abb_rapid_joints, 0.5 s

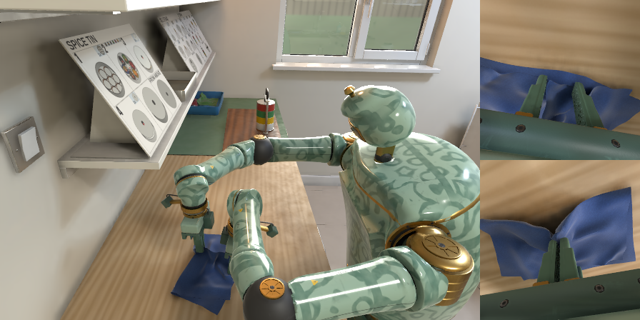R joints 109 -1 -86 59 -127 117 27, 604 25 62, -7 1 -100, -12 -99 0, 3. L joints 107 22 -92 108 113 -104 111, 510 43 20, 13 -3 -99, 13 99 -1, 36. Torso joints 151. Base. Camera 480 656 676, 3 -88 -47, -100 -4 2
T_ROB_R: MoveAbsJ [109.4,-0.6,-86.2,58.7,-126.7,116.8,27.5], vmax, fine, tool0;
T_ROB_R: g_MoveTo 2.9;
T_ROB_L: MoveAbsJ [107.1,22.4,-91.9,108.3,113.1,-104.1,111.4], vmax, fine, tool0;
T_ROB_L: g_MoveTo 36.2;
Set_torso [150.6];
Set_base [0.0,0.0,0.0];

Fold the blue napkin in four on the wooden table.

T_ROB_R: g_MoveTo 1.8;
T_ROB_L: MoveAbsJ [107.1,21.8,-92.0,106.1,116.3,-104.6,109.8], vmax, fine, tool0;
Set_base [0.1,0.2,0.0];
